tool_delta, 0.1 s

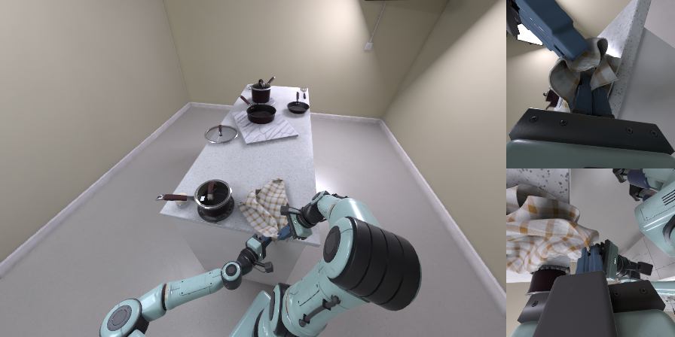R 111 635 287, -50 87 -6, 14 1 -99, 3. L 80 679 320, 67 14 73, 8 96 -27, 6. Camera 1623, 0 69 72, 100 0 0

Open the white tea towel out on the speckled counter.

R495486507500500500503 L500500500500500500494
